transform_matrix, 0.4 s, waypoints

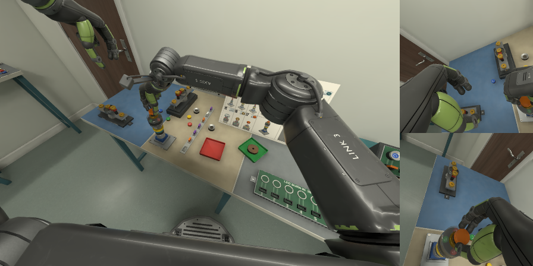R 481 237 201, -8 9 -99, 65 76 2, 23, tips 15 25 124, 24 63 125, 6 63 125, -10 42 56, -22 42 51. L 482 320 382, 0 0 -100, -100 1 0, 44, tips 16 -17 124, 23 -76 125, 6 -76 125, -10 -40 66, -21 -39 60. Base. Head 6 50. Camera 100 11 545, 63 6 -77, 10 -99 0
right matrix: -0.753 0.653 -0.079 0.481 0.647 0.757 0.093 0.237 0.120 0.019 -0.993 0.201; gripper: 0.023; thumb: 0.015 0.025 0.124; index: 0.024 0.063 0.125; middle: 0.006 0.063 0.125; ring: -0.010 0.042 0.056; little: -0.022 0.042 0.051
left matrix: -0.005 -1.000 -0.001 0.482 -1.000 0.005 0.000 0.320 0.000 0.001 -1.000 0.382; gripper: 0.044; thumb: 0.016 -0.017 0.124; index: 0.023 -0.076 0.125; middle: 0.006 -0.076 0.125; ring: -0.010 -0.040 0.066; little: -0.021 -0.039 0.060
base: 0.000 0.000 0.000
head: 0.101 0.880

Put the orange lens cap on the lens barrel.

right matrix: -0.759 0.652 0.006 0.479 0.652 0.758 0.025 0.238 0.012 0.023 -1.000 0.198; gripper: 0.008; thumb: 0.017 0.041 0.120; index: 0.023 0.055 0.123; middle: 0.006 0.055 0.122; ring: -0.011 0.042 0.056; little: -0.021 0.041 0.051
left matrix: -0.005 -1.000 -0.001 0.482 -1.000 0.005 0.002 0.320 -0.002 0.001 -1.000 0.382; thumb: 0.015 -0.017 0.124; middle: 0.006 -0.077 0.125; ring: -0.010 -0.040 0.065
